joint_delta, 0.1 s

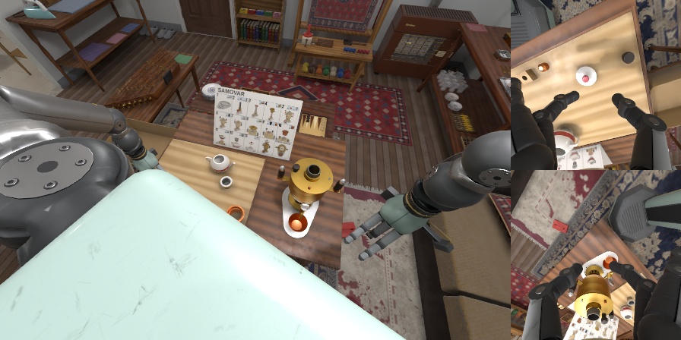R joints 106 33 -115 122 -69 4 18, 422 -139 342, 0 0 -100, -94 35 1, 40, tips 0 -30 145, 23 103 129, 0 28 147, -23 102 129. L joints 77 97 -128 91 -39 2 -13, 225 633 133, 1 -1 -100, 12 99 -1, 49, tips 0 34 145, 23 -102 129, 0 -33 146, -23 -102 129. Torso joints 902. Base. Head 35 58. Camera 106 38 873, 43 30 -85, 57 -82 0

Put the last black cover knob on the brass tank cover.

R499500499500500499500501t500499500i500499500m500501500r500500500 L403483528429568562645501t500500500i500500500m500500500r500500499 T501 B500500500
